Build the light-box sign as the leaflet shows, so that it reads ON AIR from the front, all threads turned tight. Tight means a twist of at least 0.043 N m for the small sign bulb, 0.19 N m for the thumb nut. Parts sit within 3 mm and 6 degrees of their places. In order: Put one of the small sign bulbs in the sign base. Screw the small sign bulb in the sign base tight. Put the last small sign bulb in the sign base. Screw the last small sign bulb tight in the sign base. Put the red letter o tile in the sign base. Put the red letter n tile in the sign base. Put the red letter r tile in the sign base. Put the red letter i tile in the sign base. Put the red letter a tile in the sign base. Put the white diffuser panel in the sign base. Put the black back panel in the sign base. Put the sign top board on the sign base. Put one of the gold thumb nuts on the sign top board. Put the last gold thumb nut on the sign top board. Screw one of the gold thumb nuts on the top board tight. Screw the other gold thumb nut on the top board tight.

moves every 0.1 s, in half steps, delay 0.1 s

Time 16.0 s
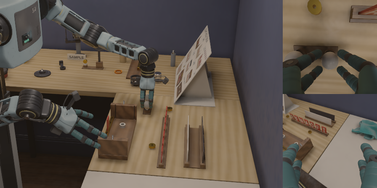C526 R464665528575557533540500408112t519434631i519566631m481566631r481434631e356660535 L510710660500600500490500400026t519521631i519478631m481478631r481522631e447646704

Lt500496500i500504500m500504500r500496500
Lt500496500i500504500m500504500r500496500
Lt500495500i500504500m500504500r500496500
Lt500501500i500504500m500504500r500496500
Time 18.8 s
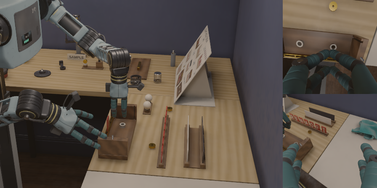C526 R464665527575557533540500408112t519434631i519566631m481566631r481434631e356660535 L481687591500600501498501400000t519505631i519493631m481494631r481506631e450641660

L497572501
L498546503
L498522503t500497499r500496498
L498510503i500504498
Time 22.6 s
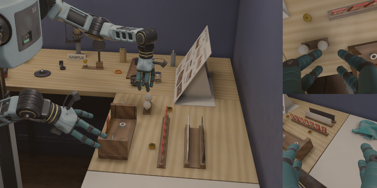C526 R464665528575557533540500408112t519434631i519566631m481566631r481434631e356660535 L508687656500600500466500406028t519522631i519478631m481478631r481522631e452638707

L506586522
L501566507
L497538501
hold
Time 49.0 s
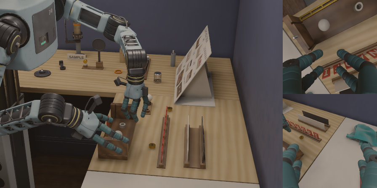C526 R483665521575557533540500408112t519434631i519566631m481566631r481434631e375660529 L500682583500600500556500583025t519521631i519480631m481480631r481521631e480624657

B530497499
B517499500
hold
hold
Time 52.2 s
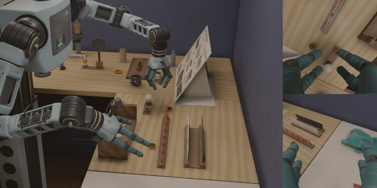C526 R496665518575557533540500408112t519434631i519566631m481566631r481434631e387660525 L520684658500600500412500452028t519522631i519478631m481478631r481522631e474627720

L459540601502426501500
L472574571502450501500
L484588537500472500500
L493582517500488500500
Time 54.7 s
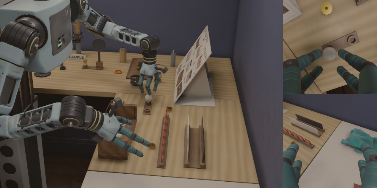C526 R496665518575557532540500408112t519434631i519566631m481566631r481434631e387660525 L512701678500600499447499415029t519522631i519478631m481478631r481522631e452641726

Le482536474
hold
hold
hold
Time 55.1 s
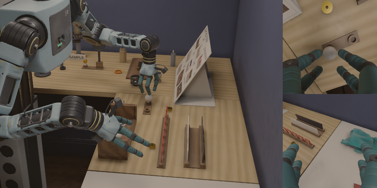C526 R496665517575557532540500408112t519434631i519566631m481566631r481434631e387660525 L512701678500600500447500415029t519522631i519478631m481478631r481522631e448649721

L499516497
L499532497
L499544497
L500544500
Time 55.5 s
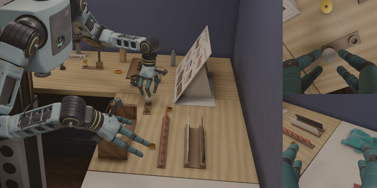C526 R496665518575557532540500408112t519434631i519566631m481566631r481434631e387660525 L512704678500600500447500415029t519522631i519478631m481478631r481522631e448650720

L498534499
Lt500494500i500505500m500504500r500495500
L499508502
Lt500494500m500504500r500495500
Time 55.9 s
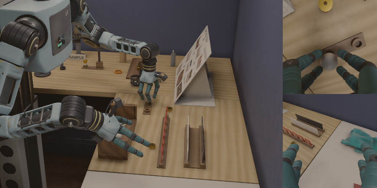C526 R496665518575557532540500408112t519434631i519566631m481566631r481434631e387660525 L512710677500600500447500415024t519520631i519479631m481479631r481520631e447651718

Lt500494500i500505500m500504500r500495500
L498500499t500494500i500504500m500504500r500495500
Lt500494500i500504500m500504500r500495500
Li500502500m500502500r500498500
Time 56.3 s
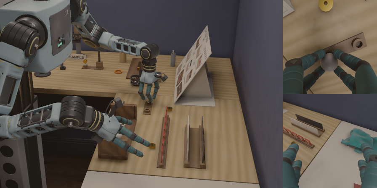C526 R496665518575557532540500408112t519434631i519566631m481566631r481434631e387660525 L512710677500600500447500415012t519513632i519484631m481483631r481515631e447651718

Lt500497498i500505498m500505498r500495498
Lt500495497i500510496m500510496r500491496
L499486502i500511496r500491496
L499460502i500509497
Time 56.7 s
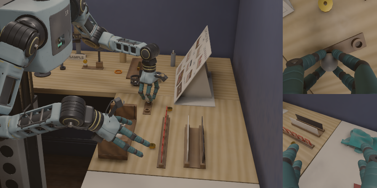C526 R496665518575557532540500408112t519434631i519566631m481566631r481434631e387660525 L512710677500600500447500415008t519511631i519486630m481485630r481513630e447651718

L497428501
L498398499i500507497
L492386489500498500500e524478514
L483386470500494500500e538468514
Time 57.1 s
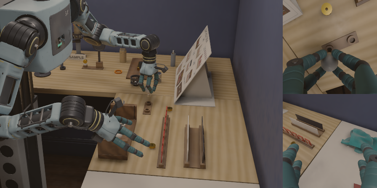C526 R496665518575557532540500408112t519434631i519566631m481566631r481434631e387660525 L512697677500600500447500415007t519510630i519487630m481486630r481512630e448649720

L469410441500490500500e545466509
L457444414501486503500e551472499
L446474396501484503500e554484482
L441492384499482502500e557496468
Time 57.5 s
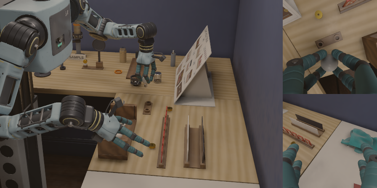C526 R496665518575557532540500408112t519434631i519566631m481566631r481434631e387660525 L507683667500600501453501412007t519510630i519487630m481486630r481512630e455644722

L438498381499480502500e558502457
L438500381497480501500e559508444
L437500382497480501500e552524428
L437500382497482501500e539540410
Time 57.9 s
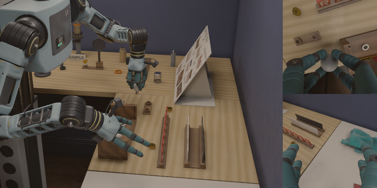C526 R496665517575557532540500408112t519434631i519566631m481566631r481434631e387660525 L497683646500600501463501407007t519510630i519487630m481486630r481512630e465644715

L438500381499482502500e529548395
L440502382500482500500e520546387
L447524397498484499500e506540407
L462560428498488499500
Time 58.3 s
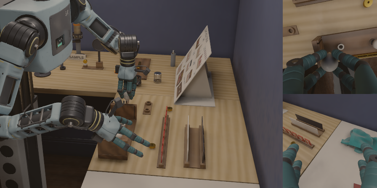C526 R496665517575557532540500408112t519434631i519566631m481566631r481434631e387660525 L488683626500600501473501404007t519510630i519487630m481486630r481512630e471651698

L478586462
L489590487
L496572500
L498546503e478512506
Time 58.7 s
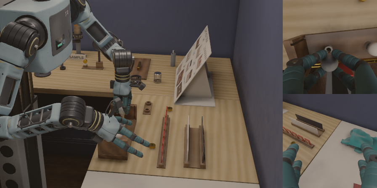C526 R496665517575557532540500408112t519434631i519566631m481566631r481434631e387660525 L484697618500600501477501403007t519510630i519487630m481486630r481512630e469656691

L498522503
L499510502
hold
hold
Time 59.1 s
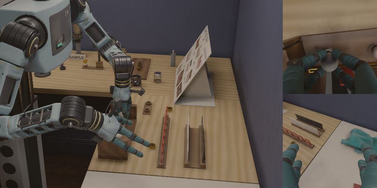C526 R496665517575557532540500408112t519434631i519566631m481566631r481434631e387660525 L484701618500600501477500403007t519510630i519487630m481486630r481512630e466658692

hold
hold
hold
hold
L498500503
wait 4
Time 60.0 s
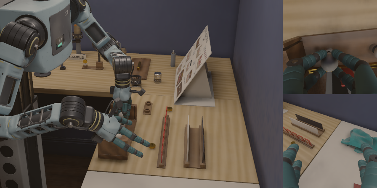C526 R496665517575557532540500408112t519434631i519566631m481566631r481434631e387660525 L484702619500600500477500403007t519510630i519487630m481486630r481512630e466658692

hold
L498500503
L498502503
L498506503
L498508503
L498508503
L499506502
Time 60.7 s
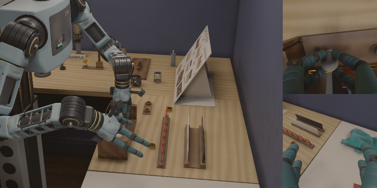C526 R496665517575557532540500408112t519434631i519566631m481566631r481434631e387660525 L484703619500600501477500403007t519510630i519487630m481486630r481512630e466658692

L499506502
L497506501
L497506501
L497506501
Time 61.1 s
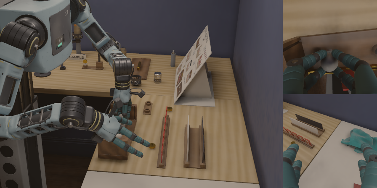C526 R496665517575557532540500408112t519434631i519566631m481566631r481434631e387660525 L484704619500600501477500403007t519510630i519487630m481486630r481512630e466658692

L499504502
hold
hold
L499502502500550500500t499495498i501509496m501510496r501491496
L499502502500598500500t499494497i501512495m501512495r501488495
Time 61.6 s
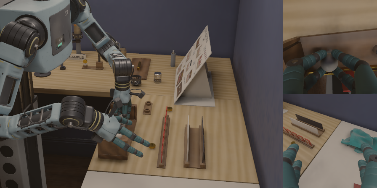C526 R496665517575557532540500408112t519434631i519566631m481566631r481434631e387660525 L484704619500600500477500403007t519510630i519487630m481486630r481512630e465658692

L499502502500634500500i501512495m501512495r501488495e546464512
L499502502499646502500i501512495m501512495r501488495
L499500502499650502500t499494498i501512495m501512495r501488495
L499500502499650502500i501512495m501512495r501488495
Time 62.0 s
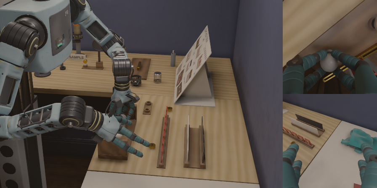C526 R496665517575557532540500408112t519434631i519566631m481566631r481434631e387660525 L484705619500600501422501438006t519510630i519487630m481486630r481512630e472653694

L500500500500648500500
L500500500500648500500e538458501
L500500500500650500500
L500502500499650502500
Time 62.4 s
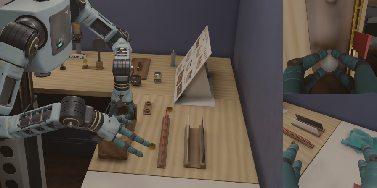C526 R496665517575557532540500408112t519434631i519566631m481566631r481434631e387660525 L484705619500600501402500522006t519510630i519488630m481486630r481512630e478647695

L500502500499650502500
L501500498500650500500
L501500498500650500500i501510496m501511496r501488495
L499502497500650500500e527462492
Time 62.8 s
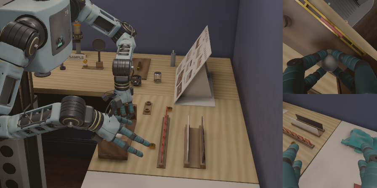C526 R496665518575557532540500408112t519434631i519566631m481566631r481434631e387660525 L484705619500600500456500590006t519510630i519488630m481487629r481512630e483640695

L499502497500648500500
L499502497500648500500
L499502497500650500500
L499500497500650500500
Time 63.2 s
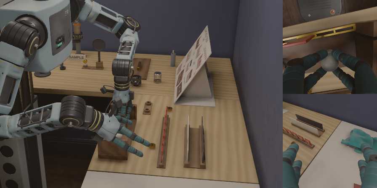C526 R496665518575557532540500408112t519434631i519566631m481566631r481434631e387660525 L484705619500600500542500591006t519510630i519488630m481487630r481512630e487634694

L499500497500650500500
L499502497499650502500e521462487
L499502497499650502500
L499500497500650500500
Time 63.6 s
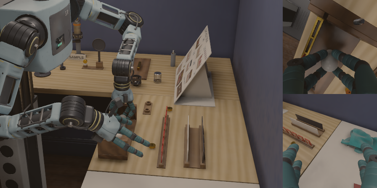C526 R496665518575557532540500408112t519434631i519566631m481566631r481434631e387660525 L484705619500600500597500523006t519510630i519488630m481487630r481512630e491628692

L497500498500650500500
L497502498500640500500t499495498i501508497m501508497r501491496
L497502498500598500500t500498499i500503499m500503499r500497499
L497500498500542500500t500501500i500499500m500499500r500501500
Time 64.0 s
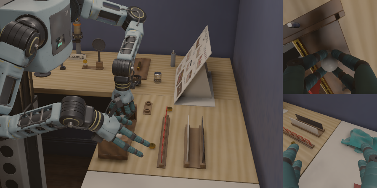C526 R496665517575557532540500408112t519434631i519566631m481566631r481434631e387660525 L484705619500600500580500440006t519510630i519488630m481487630r481512630e494623690

L497500498500468500500t500504500i500497500m500497500r500503500
L498502499498410499500t500506500i500495500m500495500r500505500
L497502501498370499500t499510500i500492500m500492500r500508500e489526512
L497500501498354499500t499510501i500491501m500491501r500507501
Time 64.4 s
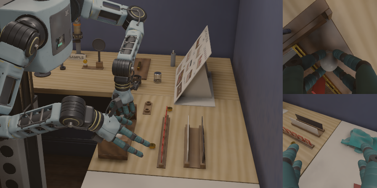C526 R496665517575557532540500408112t519434631i519566631m481566631r481434631e387660525 L484705619500600500581500441012t519514630i519485630m481484630r481514630e494623690

L498500499500350500500t499505501i500492501m500496501r500504501
L497500501499350502500i500499501m500500501
L499500502500350500500t500499500
L498500503500352500500
